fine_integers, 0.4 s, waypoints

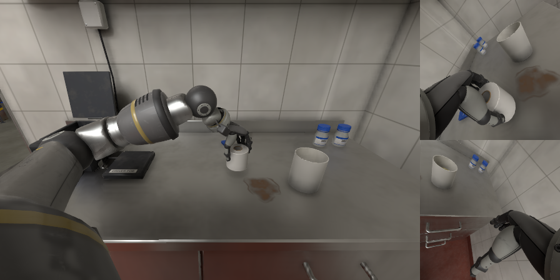R 604 -100 165, -7 0 -100, 100 0 -7, 81, tips 13 -10 103, 18 89 104, 3 90 105, -11 90 102, -24 88 86. L 677 320 73, 8 -2 -100, -97 24 -9, 58, tips 13 -6 105, 18 -76 105, 3 -77 105, -11 -72 103, -23 -74 92. Camera 305 65 341, 63 63 -45, 71 -71 0
60351,-10018,16529,-21846,-21867,747,8060,1254,-1036,10329,1775,8899,10427,330,8962,10528,-1055,8990,10218,-2367,8784,8576,67720,31991,7324,-19000,24323,-1051,5754,1290,-626,10455,1790,-7579,10528,335,-7701,10505,-1066,-7225,10250,-2300,-7361,9170

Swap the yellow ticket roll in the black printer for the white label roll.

60307,-10023,16484,-21814,-21843,824,8060,1252,-1034,10329,1776,8897,10428,330,8961,10529,-1056,8989,10218,-2367,8783,8577,63845,38223,12558,-21188,22366,-967,4301,1364,-2418,10275,1695,-6487,10537,342,-7126,10433,-987,-7068,10244,-2316,-7408,9157
